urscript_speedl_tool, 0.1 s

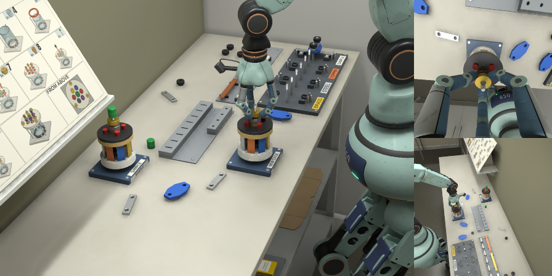R 90 823 1456, 0 100 0, 73 0 69, 23, tips 0 -20 146, 17 9 146, -17 9 146. Base. Camera 977, -2 52 85, 100 4 0

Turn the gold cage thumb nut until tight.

speedl(in_tool([0.000, 0.000, 0.000, 0.01, 0.00, 1.67]), a=5)
rq_move(240)
set_thumb([0.000, 0.000, 0.000])
set_index([0.000, 0.000, 0.000])
set_middle([0.000, 0.000, 0.000])
set_base([0.000, 0.000, 0.00])
